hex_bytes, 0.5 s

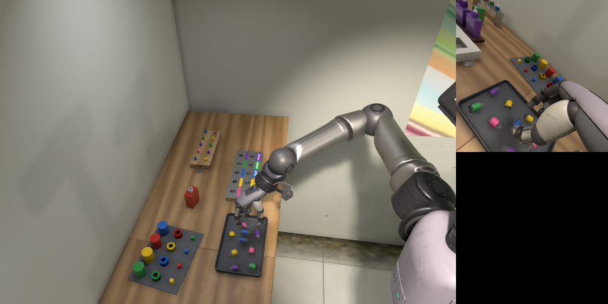R 11 795 603, 2 95 -31, -100 0 -6, 21, tips 13 15 105, 13 61 105, 5 37 63, -9 33 56. Base. Camera 889, -4 66 75, 100 6 0

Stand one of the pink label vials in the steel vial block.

7CE8179527AC8D08A2ECB8018697E87FF7AD7E78007FF7F48008007F4800800800
